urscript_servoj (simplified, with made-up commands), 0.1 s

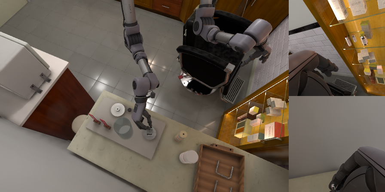R joints 18 2 79 -20 -42 87, 665 -315 235, 66 35 -67, 47 -88 0, 0, tips 15 38 124, 21 53 125, 5 53 125, -12 43 55, -28 39 51. L joints 37 -12 88 -49 -112 72, 557 285 379, 11 -5 -99, -5 -100 5, 96, tips 15 12 123, 26 -105 124, 5 -106 125, -16 -106 122, -40 -102 103. Torso joints 680. Base. Camera 829 -397 1054, -37 13 -92, 33 94 0
right: servoj([0.3059, 0.0322, 1.3790, -0.3510, -0.7375, 1.5263])
right: rq_move(255)
right: set_thumb([0.015, 0.038, 0.124])
right: set_index([0.021, 0.053, 0.125])
right: set_middle([0.005, 0.053, 0.125])
right: set_ring([-0.012, 0.043, 0.055])
right: set_little([-0.028, 0.039, 0.051])
left: servoj([0.6382, -0.2133, 1.5349, -0.8560, -1.9518, 1.2572])
left: rq_move(0)
left: set_thumb([0.015, 0.012, 0.123])
left: set_index([0.026, -0.105, 0.124])
left: set_middle([0.005, -0.106, 0.125])
left: set_ring([-0.016, -0.106, 0.122])
left: set_little([-0.040, -0.102, 0.103])
set_torso([0.680])
set_base([0.000, 0.000, 0.0000])

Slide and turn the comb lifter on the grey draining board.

right: servoj([0.3064, -0.0255, 1.3468, -0.5451, -0.7594, 1.7001])
right: set_thumb([0.016, 0.048, 0.121])
right: set_index([0.021, 0.048, 0.124])
right: set_middle([0.005, 0.047, 0.122])
right: set_ring([-0.012, 0.043, 0.056])
right: set_little([-0.027, 0.039, 0.051])
left: servoj([0.6387, -0.2131, 1.5344, -0.8552, -1.9515, 1.2578])
set_base([0.000, 0.000, -0.0003])
